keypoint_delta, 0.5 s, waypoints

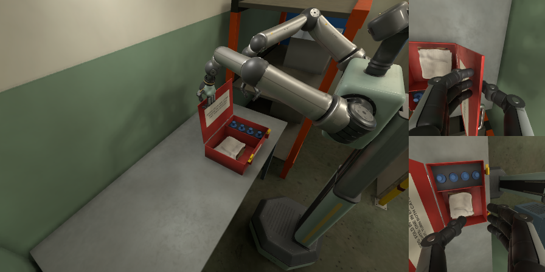R 267 594 969, 17 98 -12, 79 -21 -57, 38, tips 0 -29 145, 23 27 146, 0 27 147, -23 27 146. L -8 624 942, -19 97 15, -78 -25 57, 8, tips 0 11 140, 23 -15 144, 0 -15 144, -23 -15 144. Base. Camera 1016, -1 69 73, 100 1 0

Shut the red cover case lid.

R500500500504499497497501502t500500500i500500500m500499500r500500500 L511498492505502495491498505t500495500i500505500m500505500r500505500 B500500500
